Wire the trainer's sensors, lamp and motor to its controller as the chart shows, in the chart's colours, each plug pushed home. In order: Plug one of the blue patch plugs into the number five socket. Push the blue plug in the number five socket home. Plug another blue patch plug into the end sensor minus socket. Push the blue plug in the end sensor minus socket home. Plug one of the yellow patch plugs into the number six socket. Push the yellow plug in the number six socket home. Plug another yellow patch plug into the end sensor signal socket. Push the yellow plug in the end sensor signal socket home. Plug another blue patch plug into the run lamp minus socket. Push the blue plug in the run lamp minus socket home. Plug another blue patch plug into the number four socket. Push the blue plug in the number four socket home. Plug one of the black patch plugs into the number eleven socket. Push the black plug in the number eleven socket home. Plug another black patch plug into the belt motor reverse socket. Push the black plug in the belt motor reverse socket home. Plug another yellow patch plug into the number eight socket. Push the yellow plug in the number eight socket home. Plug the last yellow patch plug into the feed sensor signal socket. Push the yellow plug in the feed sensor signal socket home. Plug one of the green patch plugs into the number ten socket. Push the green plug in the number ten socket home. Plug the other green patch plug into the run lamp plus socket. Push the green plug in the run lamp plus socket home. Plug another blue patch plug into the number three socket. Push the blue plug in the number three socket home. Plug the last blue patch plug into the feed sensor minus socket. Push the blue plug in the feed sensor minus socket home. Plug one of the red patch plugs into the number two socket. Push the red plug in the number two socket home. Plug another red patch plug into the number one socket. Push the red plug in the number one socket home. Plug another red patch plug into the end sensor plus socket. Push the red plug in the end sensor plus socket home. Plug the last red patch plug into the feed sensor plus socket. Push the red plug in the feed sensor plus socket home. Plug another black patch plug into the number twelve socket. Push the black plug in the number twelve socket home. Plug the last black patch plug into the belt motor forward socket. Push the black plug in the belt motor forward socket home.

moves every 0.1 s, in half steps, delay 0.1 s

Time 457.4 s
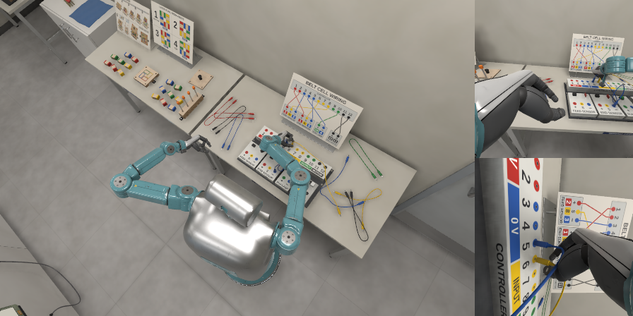C565 R536865430571567478527502596007t515531624i515563626m506543574e532814356 L419830412567571477468500405010t515471625i515436626m506456575e334782346

R496500503494518469500
R496500500498510484500
Rt500501500
R502502500
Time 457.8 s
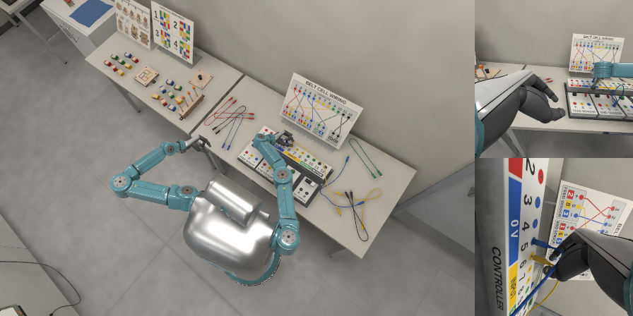C565 R535864430577556470536500593007t515531624i515562625m506544574e518816357 L419830412567571477468500405010t515471625i515436626m506456575e334782346

hold
hold
hold
R500500500500500498500t500504500i500497500
R498502502
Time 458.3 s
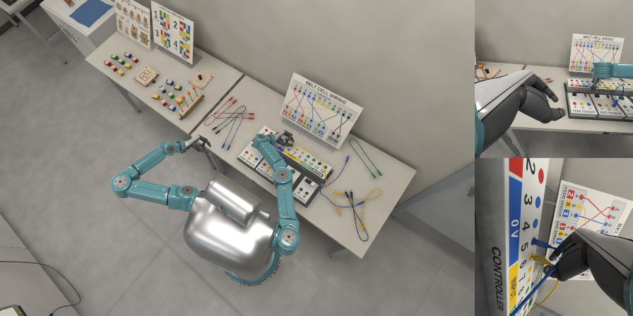C565 R536865430577556471535500594006t515532624i515562625m506544574e518816357 L419830412567571477468500405010t515471625i515436626m506456575e334782346

Rt500504500i500497500e493510495
Rt500504500i500496500
hold
Rt500504500i500496500
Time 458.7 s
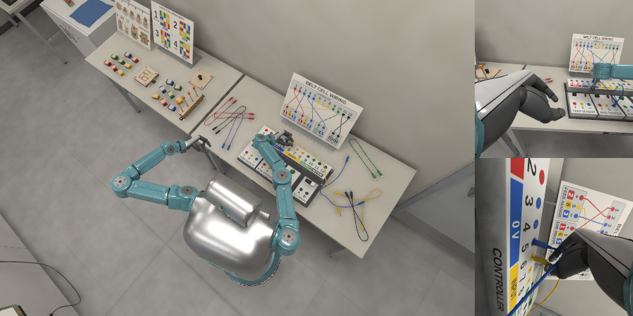C565 R535865430578556471535500593000t515536624i516558625m506544574e516817357 L419830412567571477468500405010t515471625i515436626m506456575e334782346

R500500500t500504500i500496500
Rt501503499i501496499
R500504500t501511496i502489496m500500497
R500508500t502517494i503483493
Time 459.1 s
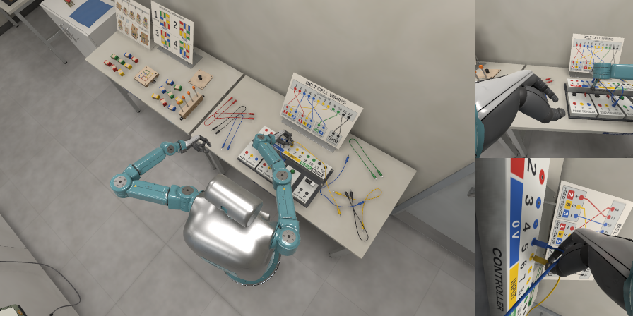C565 R535865430578555471535500594000t515538624i516555626m506543574e516817357 L419830412567571477468500405010t515471625i515436626m506456575e334782346

R500510498t502518493i503483493m500500497
R500512498t502514495i502486495m500500497
Rt502508498i501492498m500500497
Rt502505499i501494498m500500497
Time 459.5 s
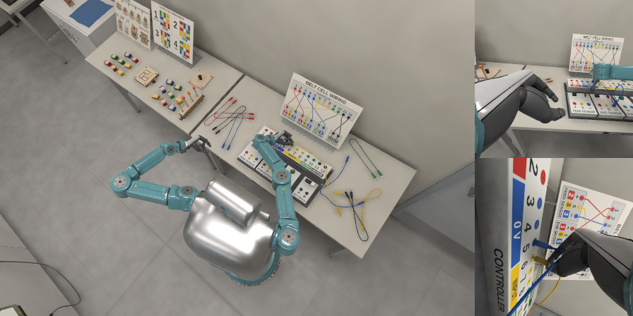C565 R535865430578555471535499594000t513540624i516554625m506544570e515818356 L419830411567571477468500405010t515471625i515436626m506456575e334782346

hold
hold
R504512497
R507516495
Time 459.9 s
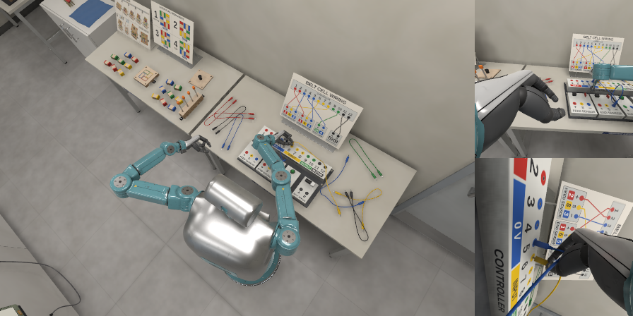C565 R535865430578555471535499594000t513540624i516554625m506544568e515818356 L419830411567571477468500405010t515471625i515436626m506456575e334782346

R507518495
R505520495
hold
hold
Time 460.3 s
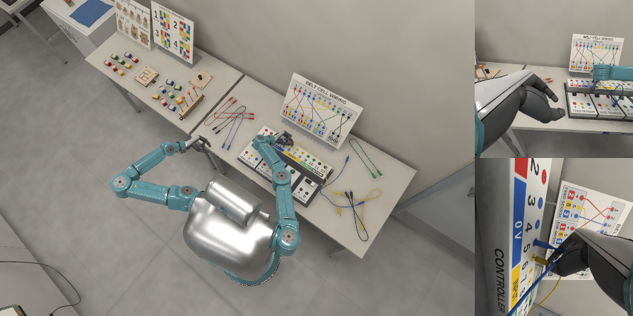C565 R535866430579555472535498594000t513540624i516555625m506544568e516818356 L419830411567571477468500405010t515471625i515436626m506456575e334782346

Rt503507498m500500501
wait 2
R507520495
hold
R507522493
